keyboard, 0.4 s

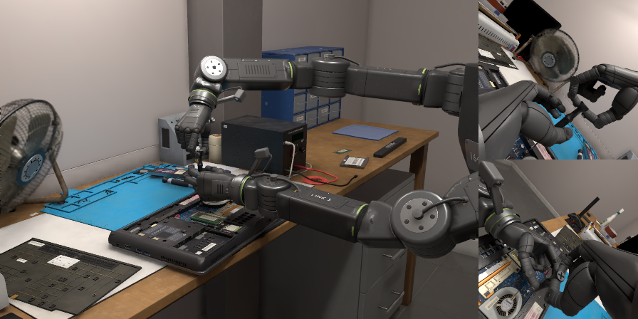R -90 315 1087, 1 100 -5, -38 -4 -92, 3, tips 17 27 89, 16 48 90, 5 38 53, -9 36 47, -18 35 43. L -84 340 1080, -36 0 93, 93 0 36, 23, tips 13 -22 105, 20 -57 106, 5 -57 105, -8 -34 55, -18 -33 50. Camera 450, 0 28 96, 100 0 0

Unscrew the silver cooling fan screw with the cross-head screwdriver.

R> d1 r3 e19 x3
